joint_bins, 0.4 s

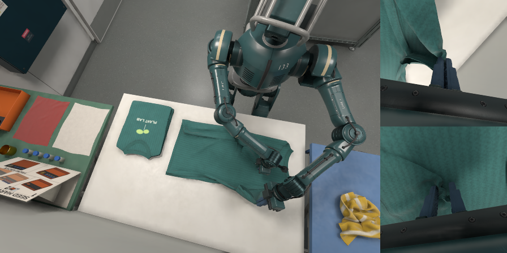R joints 76 -15 -104 50 -94 73 -24, 462 132 821, 0 1 -100, 100 3 0, 21. L joints 82 29 -90 68 85 -51 -44, 659 121 941, 42 -33 -84, 91 18 38, 3. Torso joints 414. Base. Camera 699 -145 1886, -33 -15 -93, -26 96 -6

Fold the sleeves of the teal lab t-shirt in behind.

127 123 129 113 129 128 118 90 128 128 128 128 128 128 128 1 128 128 128 128
